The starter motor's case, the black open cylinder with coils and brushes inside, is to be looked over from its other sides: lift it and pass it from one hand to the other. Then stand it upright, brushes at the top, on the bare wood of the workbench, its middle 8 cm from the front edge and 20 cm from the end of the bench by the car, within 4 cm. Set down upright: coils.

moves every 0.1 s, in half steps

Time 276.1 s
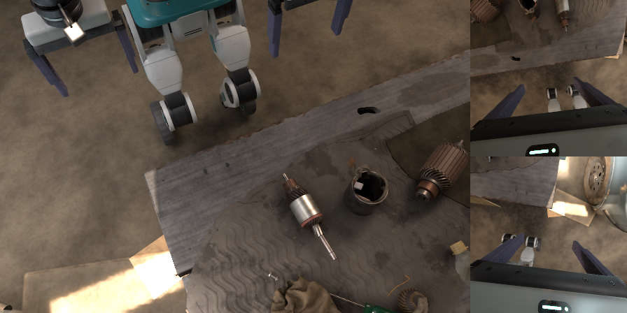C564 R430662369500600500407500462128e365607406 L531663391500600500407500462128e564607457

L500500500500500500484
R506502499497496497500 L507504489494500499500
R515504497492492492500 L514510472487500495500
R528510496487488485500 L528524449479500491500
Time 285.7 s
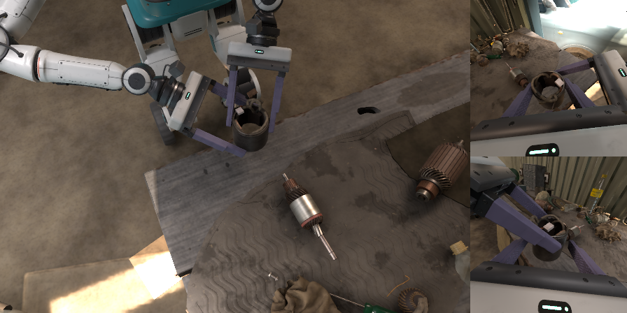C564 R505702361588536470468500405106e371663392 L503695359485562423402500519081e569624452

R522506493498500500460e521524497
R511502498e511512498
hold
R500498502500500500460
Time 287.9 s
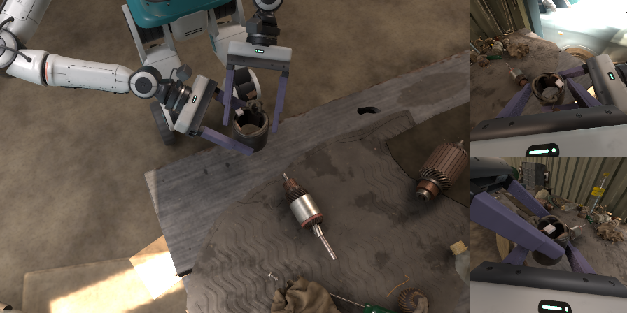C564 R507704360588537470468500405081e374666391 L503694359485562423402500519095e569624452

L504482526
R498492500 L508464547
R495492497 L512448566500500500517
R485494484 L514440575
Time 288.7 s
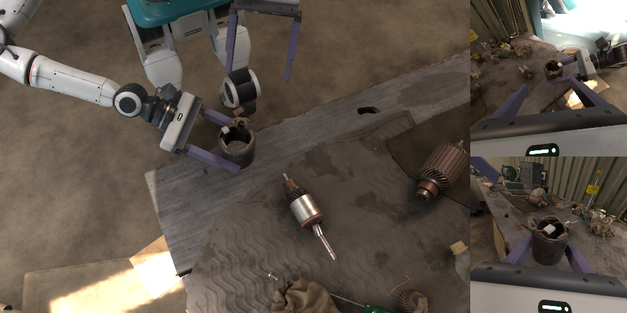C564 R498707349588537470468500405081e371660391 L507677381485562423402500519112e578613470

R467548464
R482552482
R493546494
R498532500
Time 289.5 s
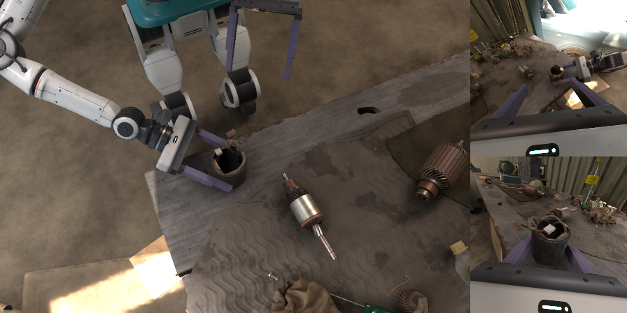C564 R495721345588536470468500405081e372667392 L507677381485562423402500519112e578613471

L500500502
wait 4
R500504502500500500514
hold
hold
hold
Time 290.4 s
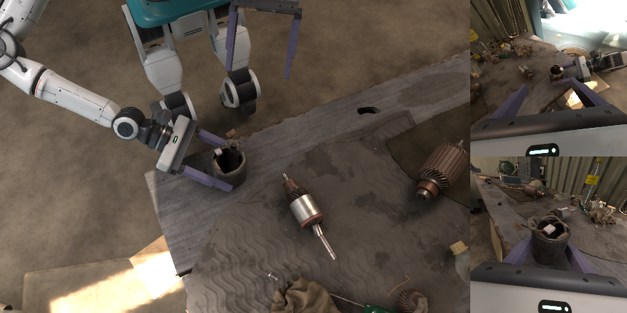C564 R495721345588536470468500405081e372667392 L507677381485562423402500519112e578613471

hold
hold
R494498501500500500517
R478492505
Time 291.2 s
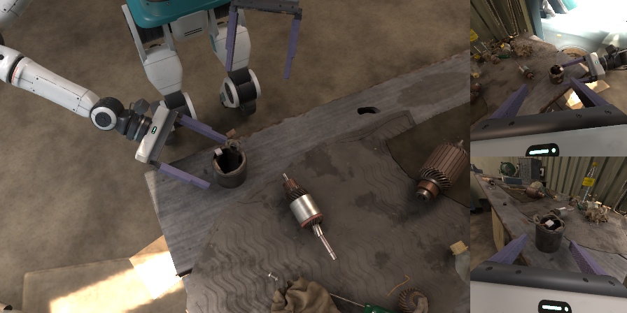C564 R481716350588536470468500405112e359660399 L507677381485562423402500519112e578613471

R424468528
R446478521
R469488511
R487496505
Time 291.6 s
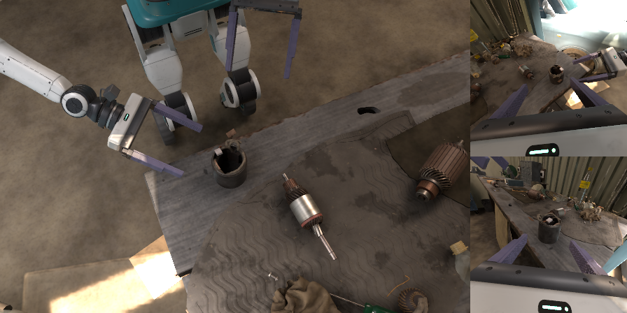C564 R469711354588536470468500405112e350652405 L507677381485562423402500519112e578613471

hold
hold
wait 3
R500500498
hold
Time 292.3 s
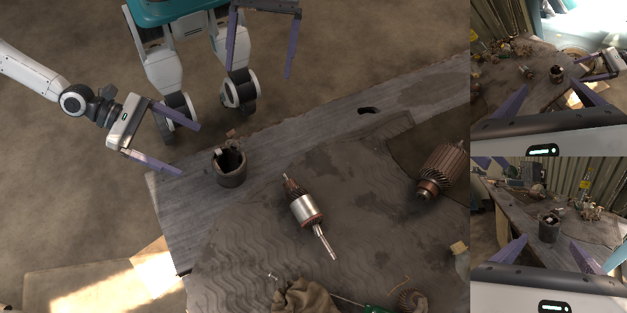C564 R468711354588536470468500405112e350652406 L507677381485562423402500519112e578613471

hold
hold
hold
hold
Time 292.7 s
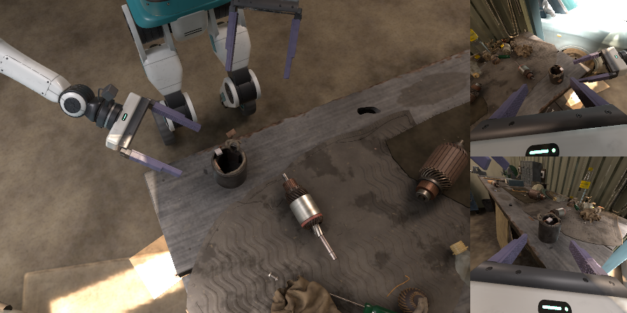C564 R468711354588536470468500405112e350652406 L507677381485562423402500519112e578613471

hold
hold
hold
hold
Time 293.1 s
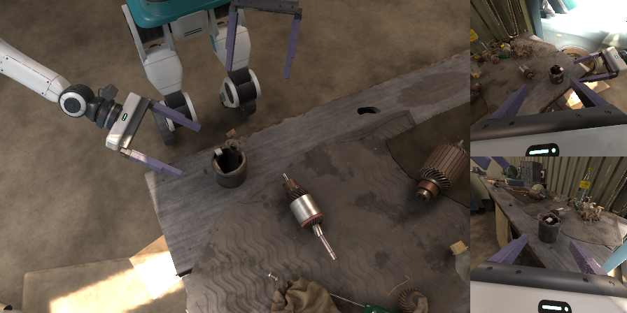C564 R468711354588536470468500405112e350652406 L507677381485562423402500519112e578613471

done
